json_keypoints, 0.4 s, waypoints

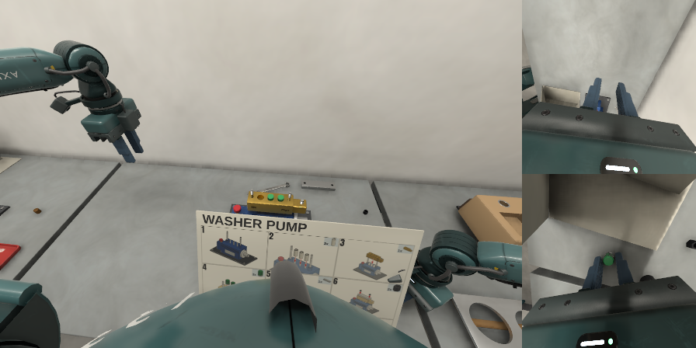R 288 -300 26, -8 11 -99, 87 50 -1, 24. L 468 372 270, 0 1 -100, 100 0 0, 28. Base. Head 6 45. Camera 110 9 589, 70 8 -71, 11 -99 0
{"right": {"points": [297.5, -313.2, 145.2, 269.0, -310.5, 26.6, 306.9, -288.8, 26.1]}, "left": {"points": [468.6, 371.6, 389.6, 492.3, 372.4, 269.6, 444.4, 372.4, 269.7]}, "base": [0.0, 0.0, 0.000], "head": [0.108, 0.784]}

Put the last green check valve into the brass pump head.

{"right": {"points": [297.6, -313.2, 149.2, 274.3, -307.4, 30.6, 301.7, -291.8, 30.2]}, "base": [-0.2, 0.1, 0.000]}
